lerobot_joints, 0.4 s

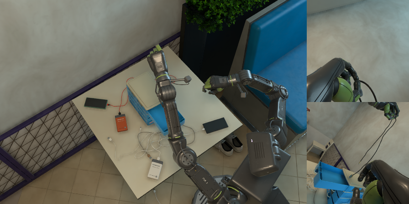R joints 51 68 -16 120 94 -56 1, 460 -217 334, 42 40 -81, 59 56 58, 8, tips 18 31 106, 18 64 107, 6 43 74, -10 40 66, -21 39 59. L joints 122 2 -72 33 90 -24 13, 671 -66 680, 67 -62 -41, -42 13 -90, 0, tips 18 -45 106, 18 -59 108, 7 -45 63, -10 -43 56, -22 -42 51. Torso joints 307. Base. Camera 83 658 1812, 33 -38 -86, -78 -63 -2
{"right_j1.pos": 50.6, "right_j2.pos": 67.7, "right_j3.pos": -16.4, "right_j4.pos": 120.2, "right_j5.pos": 93.8, "right_j6.pos": -55.6, "right_j7.pos": 1.3, "right_grip.pos": 9, "right_thumb_x.pos": 17.8, "right_thumb_y.pos": 30.5, "right_thumb_z.pos": 106.4, "right_index_x.pos": 17.6, "right_index_y.pos": 64.1, "right_index_z.pos": 107.4, "right_middle_x.pos": 6.1, "right_middle_y.pos": 43.3, "right_middle_z.pos": 73.7, "right_ring_x.pos": -10.0, "right_ring_y.pos": 40.1, "right_ring_z.pos": 65.7, "right_little_x.pos": -21.1, "right_little_y.pos": 39.3, "right_little_z.pos": 59.4, "left_j1.pos": 122.0, "left_j2.pos": 1.9, "left_j3.pos": -71.7, "left_j4.pos": 33.1, "left_j5.pos": 90.1, "left_j6.pos": -24.4, "left_j7.pos": 13.2, "left_grip.pos": 0, "left_thumb_x.pos": 18.0, "left_thumb_y.pos": -45.2, "left_thumb_z.pos": 105.9, "left_index_x.pos": 18.3, "left_index_y.pos": -58.8, "left_index_z.pos": 107.8, "left_middle_x.pos": 6.5, "left_middle_y.pos": -44.8, "left_middle_z.pos": 62.8, "left_ring_x.pos": -9.9, "left_ring_y.pos": -42.8, "left_ring_z.pos": 55.9, "left_little_x.pos": -21.8, "left_little_y.pos": -41.6, "left_little_z.pos": 50.7, "t1.pos": 307.4, "forward.pos": 0.0, "left.pos": 0.0, "turn_left.pos": 0.0}

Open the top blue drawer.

{"right_j1.pos": 50.8, "right_j2.pos": 67.5, "right_j3.pos": -16.6, "right_j4.pos": 120.5, "right_j5.pos": 93.3, "right_j6.pos": -55.7, "right_j7.pos": 2.0, "right_grip.pos": 8, "right_thumb_x.pos": 17.9, "right_thumb_y.pos": 30.3, "right_thumb_z.pos": 106.5, "right_index_x.pos": 17.6, "right_index_y.pos": 63.7, "right_index_z.pos": 107.3, "right_middle_x.pos": 6.0, "right_middle_y.pos": 43.4, "right_middle_z.pos": 73.9, "right_ring_x.pos": -10.0, "right_ring_y.pos": 40.2, "right_ring_z.pos": 65.6, "right_little_x.pos": -21.5, "right_little_y.pos": 39.2, "right_little_z.pos": 58.8, "left_j1.pos": 122.0, "left_j2.pos": 2.7, "left_j3.pos": -71.9, "left_j4.pos": 34.1, "left_j5.pos": 89.7, "left_j6.pos": -24.4, "left_j7.pos": 14.0, "left_grip.pos": 0, "left_thumb_x.pos": 19.2, "left_thumb_y.pos": -55.0, "left_thumb_z.pos": 99.7, "left_index_x.pos": 20.2, "left_index_y.pos": -48.9, "left_index_z.pos": 102.5, "left_middle_x.pos": 6.6, "left_middle_y.pos": -44.6, "left_middle_z.pos": 63.0, "left_ring_x.pos": -10.0, "left_ring_y.pos": -43.0, "left_ring_z.pos": 55.8, "left_little_x.pos": -21.4, "left_little_y.pos": -41.6, "left_little_z.pos": 50.6, "t1.pos": 307.4, "forward.pos": -0.1, "left.pos": 0.2, "turn_left.pos": 0.0}
